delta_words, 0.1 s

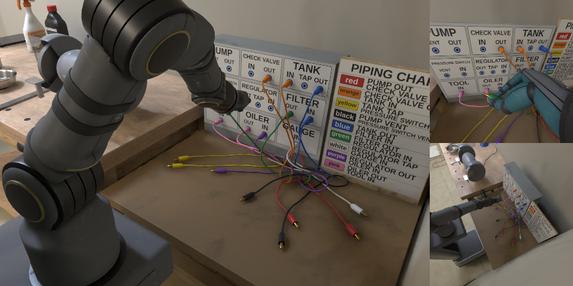R 32 366 778, -26 73 63, 92 -2 39, 3, tips 18 28 104, 13 47 105, 6 38 53. Base. Camera 550, 0 51 86, 100 1 0

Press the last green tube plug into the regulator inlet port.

R left 5 up 5 away 11 cw 21 close 3t500519493i504482492m500500500 B500500500
